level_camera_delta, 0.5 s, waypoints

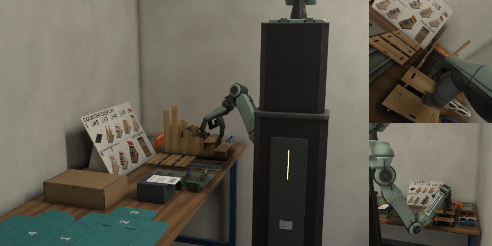R 136 565 2267, 0 100 0, -95 0 32, 48, tips 19 23 149, 31 90 150, 8 90 150, -14 51 67. Base. Camera 656, 0 21 98, 100 1 0

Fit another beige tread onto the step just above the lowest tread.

R496504500500500500485t503526494i499487497m499486496r500500500 B500500500
